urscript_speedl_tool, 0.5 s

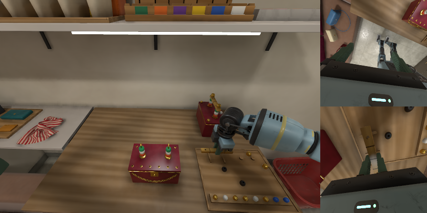R 275 540 362, 0 100 0, -3 0 -100, 19. L -326 203 98, 0 100 0, 99 0 12, 110. Base. Head -7 37. Camera 1409, 0 60 80, 100 0 0

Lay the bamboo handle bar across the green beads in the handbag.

speedl(in_tool([-0.169, 0.021, -0.162, 0.00, 0.00, 0.00]), a=5) # right
rq_move(255) # right
speedl(in_tool([0.000, 0.000, 0.000, 0.00, 0.00, 0.00]), a=5) # left
rq_move(0) # left
set_base([0.000, 0.000, 0.000])
set_head([0.00, 0.00])
